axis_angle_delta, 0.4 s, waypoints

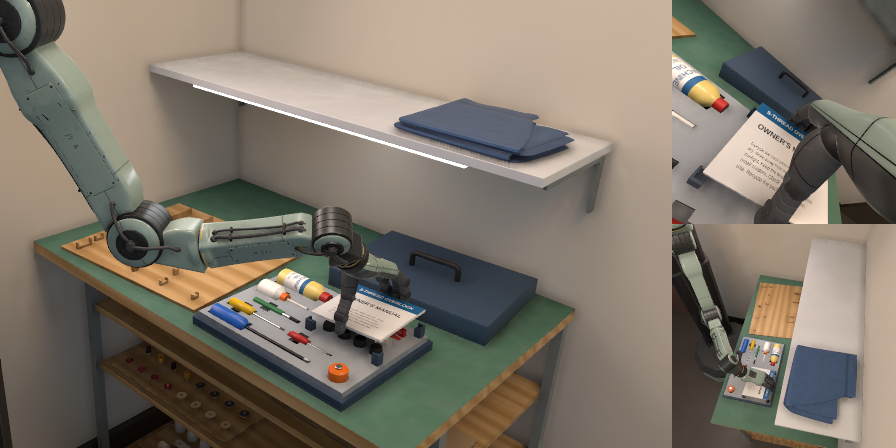R 690 14 878, 8 1 -100, 71 70 7, 115, tips 19 -26 140, 27 135 143, 5 133 145, -16 134 141. Base. Camera 467 -1253 1625, 11 91 -40, 99 -9 6

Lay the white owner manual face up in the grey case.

position: -0.1 0.3 -1.7; rotation: 0.96 -0.26 0.02 1.9; thumb: -0.1 0.3 0.0; index: 0.0 -0.9 0.3; middle: 0.1 -0.2 0.0; ring: 0.0 -0.4 0.2
base: 0.0 0.0 0.0
